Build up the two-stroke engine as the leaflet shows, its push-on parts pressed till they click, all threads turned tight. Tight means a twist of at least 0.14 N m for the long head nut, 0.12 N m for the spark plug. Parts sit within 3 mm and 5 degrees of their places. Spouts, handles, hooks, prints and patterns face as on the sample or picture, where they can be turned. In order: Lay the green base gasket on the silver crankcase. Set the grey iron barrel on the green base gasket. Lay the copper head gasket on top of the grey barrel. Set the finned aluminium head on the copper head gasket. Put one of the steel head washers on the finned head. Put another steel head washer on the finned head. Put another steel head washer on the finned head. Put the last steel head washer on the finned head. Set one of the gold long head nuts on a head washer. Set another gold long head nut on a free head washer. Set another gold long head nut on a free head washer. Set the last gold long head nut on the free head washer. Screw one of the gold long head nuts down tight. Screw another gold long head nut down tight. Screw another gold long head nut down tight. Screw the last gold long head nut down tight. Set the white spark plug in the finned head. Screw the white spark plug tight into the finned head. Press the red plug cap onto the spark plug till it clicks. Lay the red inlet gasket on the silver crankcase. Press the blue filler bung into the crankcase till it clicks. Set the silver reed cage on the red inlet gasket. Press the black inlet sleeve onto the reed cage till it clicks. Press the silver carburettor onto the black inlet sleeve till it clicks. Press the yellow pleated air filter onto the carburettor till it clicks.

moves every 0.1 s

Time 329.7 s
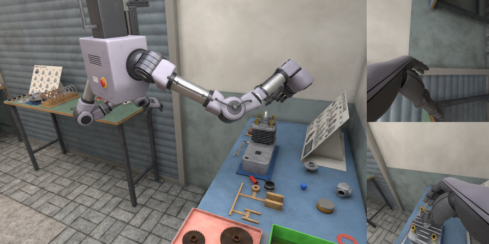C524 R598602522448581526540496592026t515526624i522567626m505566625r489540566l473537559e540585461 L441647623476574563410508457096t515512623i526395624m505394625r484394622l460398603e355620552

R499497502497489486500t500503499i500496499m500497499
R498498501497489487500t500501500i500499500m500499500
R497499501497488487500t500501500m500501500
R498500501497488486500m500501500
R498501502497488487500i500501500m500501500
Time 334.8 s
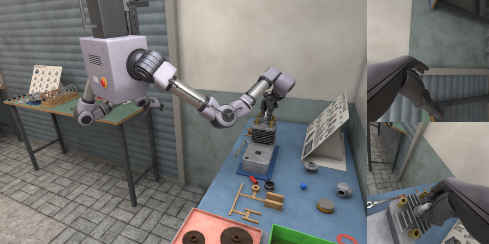C524 R597622525501600500486500599027t510524625i522566625m505566625r489540566l473537559e535597471 L442647623477574563410508457096t515512623i526395624m505394625r484394622l460398603e355620552

R471501484
R493501481t505506499
R521502487t501502500m500501500
R537502498
R528500513m500494498
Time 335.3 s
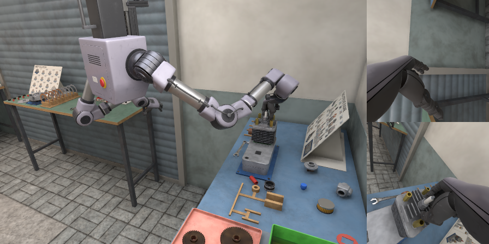C524 R602623521500600500486500599025t515528624i523570626m505567625r489540566l473537559e535595467 L441647623476574563410508457096t515512623i526395624m505394625r484394622l460398603e355620552

R508498519t500499500
R478500510t500499500
R462501499
R480501491
R506501492t504506499
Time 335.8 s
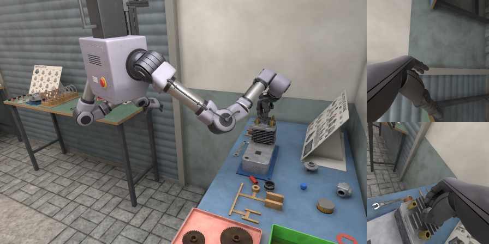C524 R594623523501600500486500599025t515526625i522566625m505565624r489540566l473537559e532599464 L441648622476574563410508457096t515512623i526395624m505394625r484394622l460398603e355620553

R514500496m500501501
R507499498t500501500
hold
hold
hold
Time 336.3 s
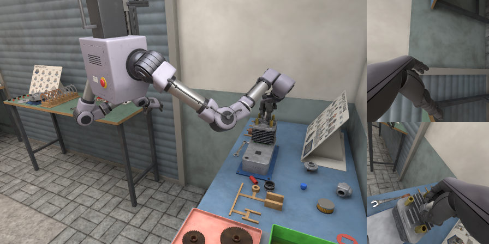C524 R597623522500600500486500599023t515528625i522566625m505566625r489540566l473537559e533597466 L441647623477574563410508457096t515512623i526395624m505394625r484394622l460398603e355620553

hold
R492500500
R484500499
R487500494
R500500490
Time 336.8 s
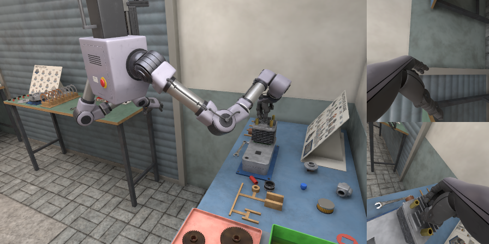C524 R593623521501600500486500599024t515528625i522566625m505568626r489540566l473537559e531598461 L441647623477574563410508457096t515512623i526395624m505394625r484394622l460398603e355620553

R522500495
R537500502
R528499514m500493498
R506499519m500498499
R477501511
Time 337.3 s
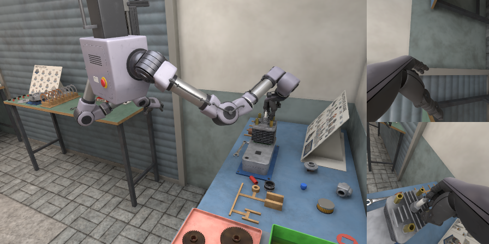C524 R601622526500600500486500599023t515528625i522566625m505565625r489540566l473537559e536595473 L442647623477574563410508457096t515512623i526395624m505394625r484394622l460398603e355620552

R460501498
R472501485
R494501481500500501500t506506499
R522502488t502502500m500501501
R537502499
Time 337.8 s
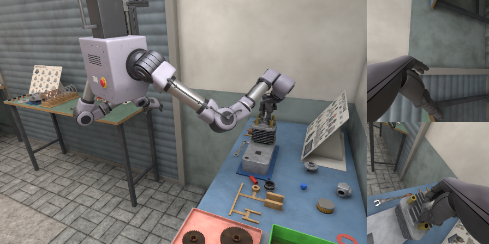C524 R598623521500600500486500599027t516528625i522570626m505569626r489540566l473537559e533597463 L441648623476574563410508457096t515512623i526395624m505394625r484394622l460398603e355620553

R527499513t499500500m500494499
R506498519
R477500512m500500499
R460502498
R471501484m500501500
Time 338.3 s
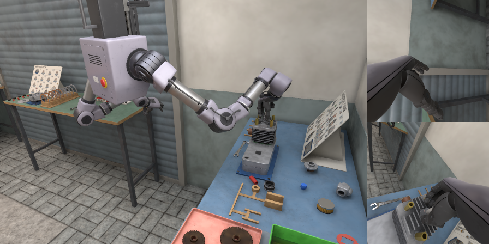C524 R593622523501600499486501599026t513524625i522566625m505565624r489540566l473537559e532599466 L442647623477574563410508457096t515512623i526395624m505394625r484394622l460398603e355620553

R494501481t506507499
R522502489t502502500
R538502500m500499500
R528499513t499500500m500494499
R507498519
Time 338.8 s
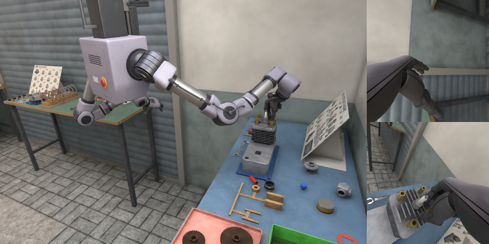C524 R603622524500600500486500599024t515528624i522566625m505566625r489540566l473537559e537594472 L442647623477574563410509457096t515512623i526395624m505394625r484394622l460398603e355620552

R477500511
R461502498
R472501485t503501500
R494501481t506506500m500501500
R522501489t502502500
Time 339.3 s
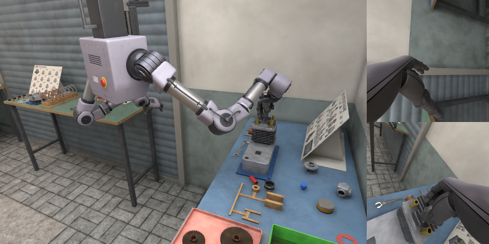C524 R594623520500600499486501599026t515527625i522566625m505570626r489540566l473537559e532598461 L441647623477574563410508457096t515512623i526395624m505394625r484394622l460398603e355620553

R538501500
R528499513m500494498
R505499519t499500500
R476501511m500499500
R460501498
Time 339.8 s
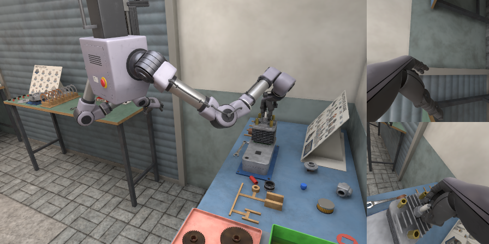C524 R597622525501600499486501599028t509523625i522566625m505566625r489540566l473537559e535597471 L442647623477574563410508457096t515512623i526395624m505394625r484394622l460398603e355620552

R472500485t503501500
R493501481t506506499
R523502489m500501500
R538502500t500501500
R528499513m500494498
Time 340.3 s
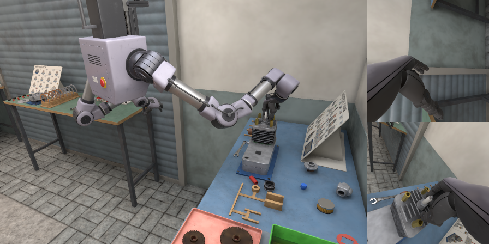C524 R602623522499600500486500599025t515528624i522569626m505567625r489540566l473537559e536595468 L441647623476574563410508457096t515512623i526395624m505394625r484394622l460398603e355620552

R506498519
R477500511
R462501499m500501500
R480501491
R505501491t506506499
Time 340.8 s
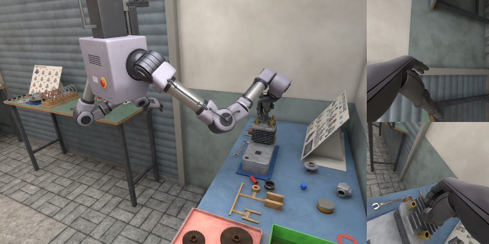C524 R594623523500600499486501599025t514527625i522566625m505566625r489540566l473537559e532599465 L441648622476574563410508457096t515512623i526395624m505394625r484394622l460398603e355620553

R513500495
Rt500501500
Rt499500500
hold
hold
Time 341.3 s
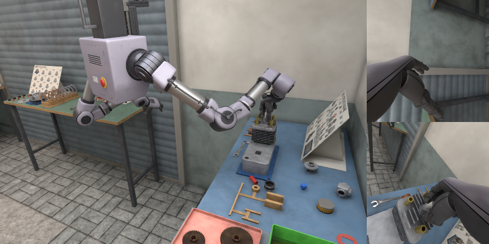C524 R597623522500600500486500599023t515528624i522566625m505567625r489540566l473537559e534597466 L441647623476574563410508457096t515512623i526395624m505394625r484394622l460398603e355620553

hold
R492500499
R484500498
R487500494
R499500490
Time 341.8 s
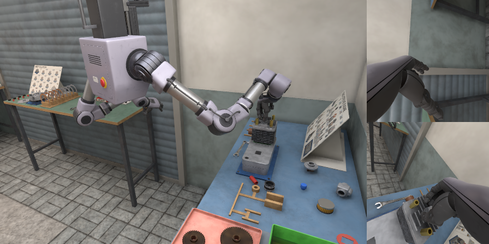C524 R593622521500600499486501599024t515528624i522566625m505568625r489540566l473537559e532598461 L442647623477574563410508457096t515512623i526395624m505394625r484394622l460398603e355620553

R522501494m500499500
R538501502
R529499514m500492499
R506498519m500497500
R476501512m500499500
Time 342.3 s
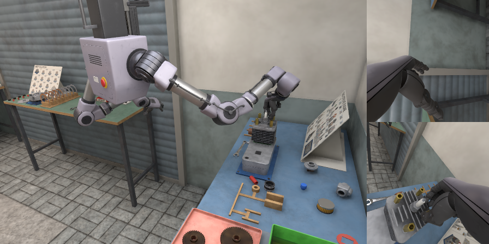C524 R601622526500600500486500599023t515528624i522566625m505565625r489540566l473537559e536595474 L442647623477574563410508457096t515512623i526395624m505394625r484394622l460398603e355620552

R460502498m500501500
R472501484
R494501481t506506500
R523501489501500501500t502502500
R539501500
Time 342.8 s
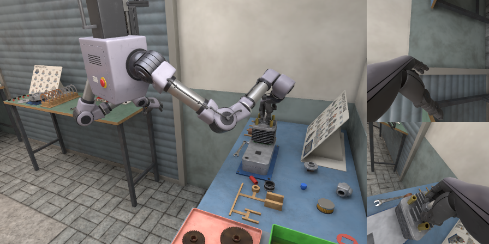C524 R598623520499600501486499599027t515528625i522570626m505570626r489540566l473537559e533597463 L441647623476574563410508457096t515512623i526395624m505394625r484394622l460398603e355620553

R529499513m500494498
R507498519
R477500511m500499500
R460502498
R471501485t502501500
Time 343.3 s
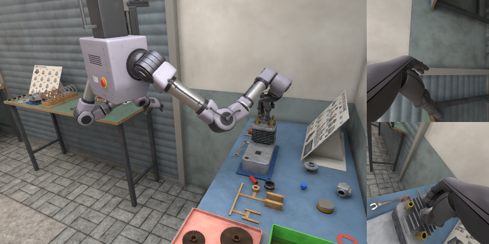C524 R593622523501600500486500599026t513524625i522566625m505565625r489540566l473537559e532599466 L442647623477574563410508457096t515512623i526395624m505394625r484394622l460398603e355620553

R494501481t505506499
R523501489t501502499m500501500
R539501500
R529499513m500494498
R507498519
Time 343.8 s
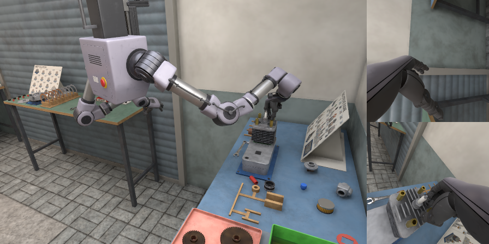C524 R603622524500600500486500599023t516528624i522566625m505566625r489540566l473537559e537594471 L442647623477574563410509457096t515512623i526395624m505394625r484394622l460398603e355620553

R477500512
R460502498
R471501484t502500501
R490503480t510505501
R523501489
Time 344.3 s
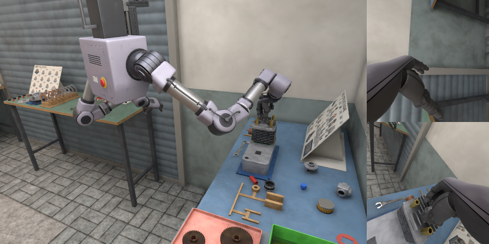C524 R593623520500600500486500599026t515527625i522566625m505569626r489540566l473537559e532598460 L441647623476574563410508457096t515512623i526395624m505394625r484394622l460398603e355620553

R540501500t500501500
R530499513
R507498519m500498500
R477501511
R461502499
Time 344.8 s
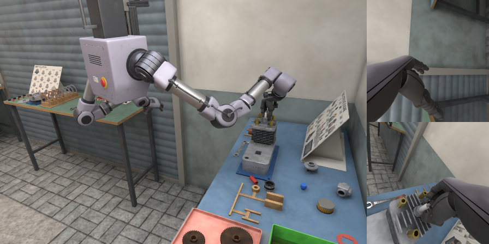C524 R597623525501600500486500599028t509523625i522566625m505566625r489540566l473537559e535597471 L442647623477574563410508457096t515512623i526395624m505394625r484394622l460398603e355620552

R480501491
R506501492t507507499
R513500495t502502499m500501500
hold
hold
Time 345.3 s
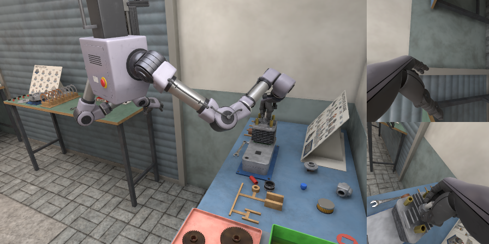C524 R597623522500600500486500599023t515528624i522566625m505566625r489540566l473537559e534597466 L442647623477574563410508457096t515512623i526395624m505394625r484394622l460398603e355620553

R500500500
hold
Ri500498500m500499500
Rt500503500i500495500m500495500
Ri500499500
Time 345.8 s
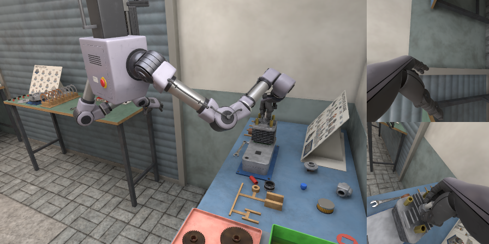C524 R597623522500600500486500599020t516529624i522564626m505563625r489540566l473537559e534597466 L441647623476574563410508457096t515512623i526395624m505394625r484394622l460398603e355620553

Rm500495500
Rt499503501m500501500
Rt500508498i499493498m500495498
Rt503527489i499482494m500485493r500501498l500500498
Rt506543475i498474489m500476487r500500497
Rt505537480i498478491m500479489r500500497l500500497
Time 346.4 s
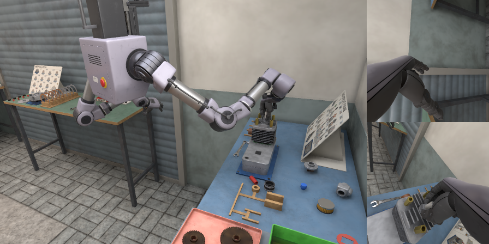C524 R597623522500600500486500599013t515533623i522562625m505561625r489540564l473537558e534597466 L441647623476574563410508457096t515512623i526395624m505394625r484394622l460398603e355620553

Rt505535482i498480492m500481490r500500497
Rt506538478i498478490m500478488r500500497l500500498
Rt507542474i498475489m500476486r500500497l500500498
Rt507544472i498474488m500475485r500500497l500500498
R501500500500501500500r500501497l500501498
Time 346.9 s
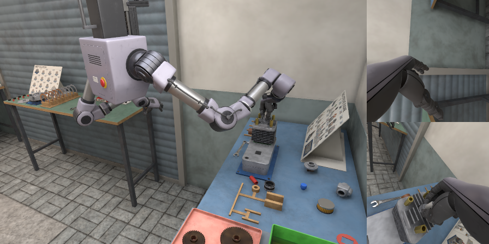C524 R597623522500600500486500599013t515534623i522562625m505561625r489540560l473537554e534597466 L441647623476574563410508457096t515512623i526395624m505394625r484394622l460398603e355620553

R501500500500506500500r500501497l500501498
R501500500500510500500
R501500500499513500500
R501500500499514500500r500501499l500501499
R501500500500513499500
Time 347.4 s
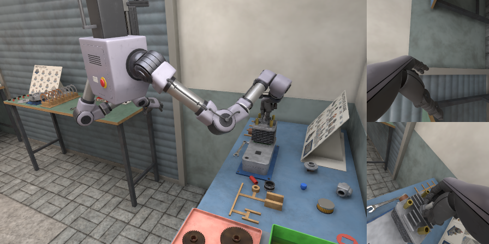C524 R597623522499600500503500600013t513533623i522560625m505562625r488541557l473539552e531599462 L441647623476574563410508457096t515512623i526395624m505394625r484394622l460398603e355620553

R502500499500513499500
R502500499500514500500
R502499499500514500500t512545472i498476489m500474485r500501500l500501499
R502499499500514500500
R502500499499513499500
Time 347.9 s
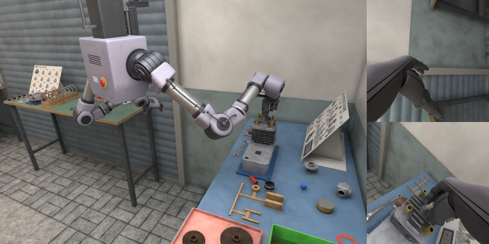C524 R596623522500600501527500596013t511534623i522560625m505562625r488543556l472540551e528601458 L441647623476574563410508457096t515512623i526395624m505394625r484394622l460398603e355620553

R502500499499510499500
R502499499500507500500t514545471i498477489
R502499499500505500500
R502500498499505500500
R501500500500500500500
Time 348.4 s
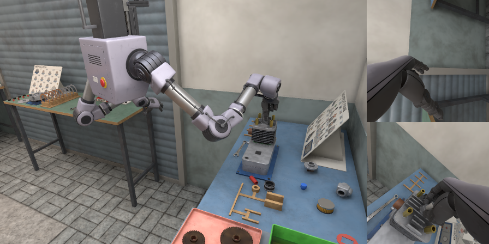C524 R596623523500600500538500593013t511534623i522560625m505562625r488543556l472540551e526603458 L441647623476574563410508457096t515512623i526395624m505394625r484394622l460398603e355620553

hold
Rt515545470
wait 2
R501499499t513538480i499482492m500479489
R501498499t504514496i499494498m500492497
Rt499500500i500501500m500499500
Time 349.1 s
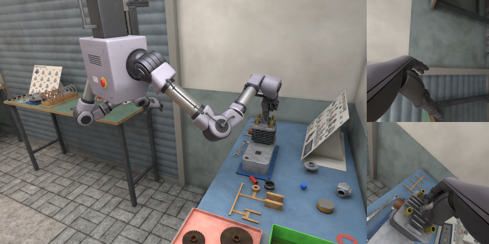C524 R596623523500600501536499593015t511532623i522561625m505563625r488543556l472540551e527603457 L441647623476574563410508457096t515512623i526395624m505394625r484394622l460398603e355620553

Rt500499500m500501500
hold
R500499500500500500500t501500499i500500499m500500499
R500500500t500498499i500501499m500502499
Rt500497499i500502499m500503499
R500498500t500497500i500502500m500503500
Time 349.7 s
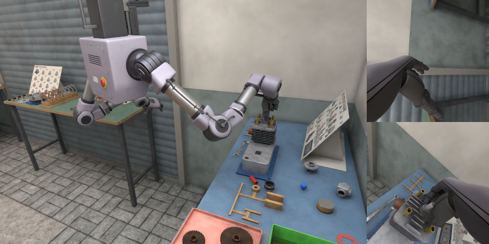C524 R596622522500600501536499593021t511529622i522564624m505566625r488543556l472540551e527603457 L442647623477574563410508457096t515512623i526395624m505394625r484394622l460398603e355620553

R500488500t500499500m500501500
R500478500t501499501m500499501r500499502l500499502
R500471500t502499501r500499505l500499504
R500471500t503500501m500499500r500497507l500499504
R500482500i500500501r500498506l500499505
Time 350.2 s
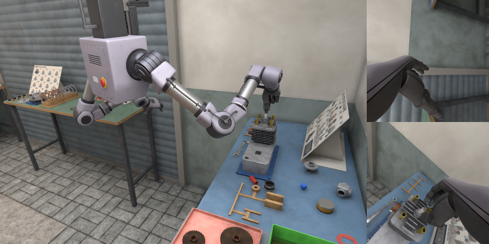C524 R596611522500600501536499593024t513527623i522565624m505566626r488541561l473539554e530598457 L442647623477574563410508457096t515512623i526395624m505394625r484394622l460398603e355620553

Rt502500501r500499505l500499504
R500500500t501500501i500500501l500499504
hold
Ri500501500
Rt500496501i500506501m500497498
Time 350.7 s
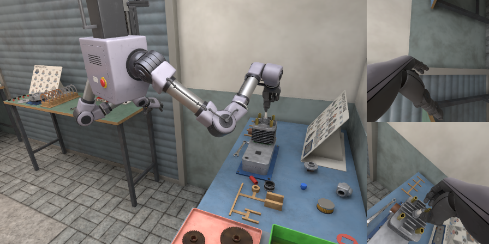C524 R596610522500600501536499593024t515527625i522566626m505566625r489540566l473538559e531598457 L442647623477574563410508457096t515512623i526395624m505394625r484394622l460398603e355620553

Rt500484502i502519502m500484486
Rt500471501i503530501m500479469
Rt500467498i503531498m500481460
Rt501475496i502520496m500494466
Rm500499481
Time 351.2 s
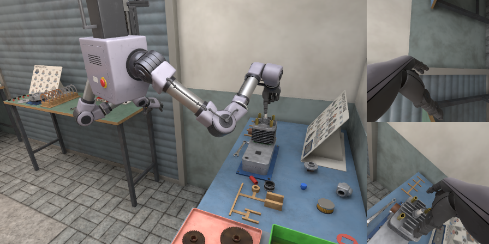C524 R596610522500600501536499593067t515491624i526602626m505543579r489540566l473538559e531598457 L441647623477574563410508457096t515512623i526395624m505394625r484394622l460398603e355620553

hold
Rm500500497
hold
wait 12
R500493500t500509502i500500499
R500486500t500512502i500496500
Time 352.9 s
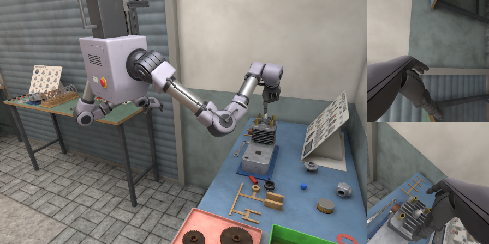C524 R596609523500600501536499593068t515489623i525600626m505544574r489540566l473538559e531598457 L441647623476574563410508457096t515512623i526395624m505394625r484394622l460398603e355620553

R500489500t499514501i499494499
Rt500512500i500495499
Rt500511500
Rt500510500i500496499
Rt499511500i499493500
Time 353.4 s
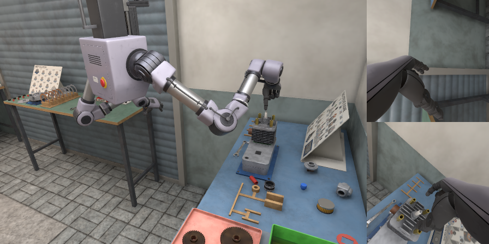C524 R596606523500600501536499593045t515507624i525591626m505544574r489540566l473538559e532596458 L441647623476574563410508457096t515512623i526395624m505394625r484394622l460398603e355620553

R501496500t500511500i499490500e500496500 L500496500e500496500
R500488500t500509500i499489500e500488500 L500488500e500488500
R500480500t500507500i499490500e500481500 L500480500e500481501
R500475500t500499500i499490500e501478501 L500475500e500479502
R500475500t500500499i500495500e502478501 L500475500e500480502
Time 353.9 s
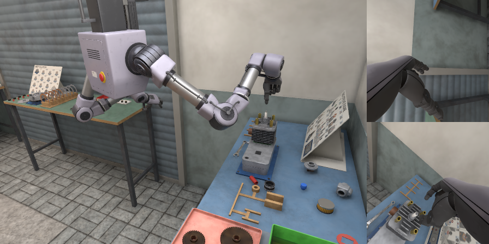C524 R596598523500600501536499593024t515521625i523575626m505544574r489540566l473538559e533589458 L441639623477574563410508457096t515512623i526395624m505394625r484394622l460398603e355614553

R500478500t500498500e501479500 L500479500e500480501
R500484500t501511498i499489497m500500499r500500499l500500499e499481500 L500484500e501480498
R500492500t500499500i500498499m500499500r500500501l500499500e498487499 L500492500e501484496
Rt500501500m500500501
Ri500504501m500500501r500500501l500500501
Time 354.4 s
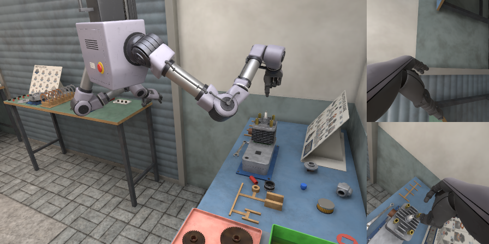C524 R596591523500600501536499593019t515522624i522569625m505543574r489540566l473537559e532581458 L441633623476574563410508457096t515512623i526395624m505394625r484394622l460398603e355605552

L500499500
hold
R500499499
R498501496499504501500
R496503491499509502500
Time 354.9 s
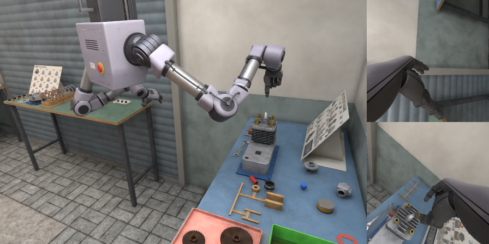C524 R596591522499600500538500592020t515522624i523570625m505543575r489540566l473538560e532582457 L442632623477574563410508457096t515512623i526395624m505394625r484394622l460398603e355605552

R494505487499513503500
R493506484498515504500
R492509482498516504500
R491511480498517503500
R490513479498517502500
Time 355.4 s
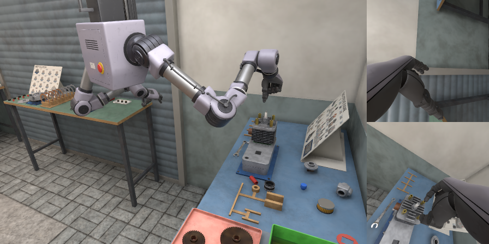C524 R592595513493600498562506578020t515522624i523570625m505543575r489540566l473538560e527580443 L442632623477574563410508457096t515512623i526395624m505394625r484394622l460398603e355605553

R490515479498517502500
R490519479498518502500
R489522477498518501500
R488526476498518500500
R488529474498518499500
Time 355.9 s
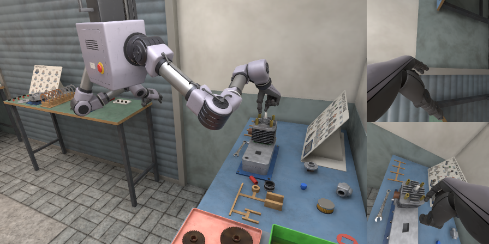C524 R586606500490599497584510553020t515522624i523570625m505543575r489540566l473538560e520572425 L442632623477574563410508457096t515512623i526395624m505394625r484394622l460398603e355605553

R487532473498517498500
R486534472498517497500
R485536471499516497500
R484538470500515497500
R485539468500514496500
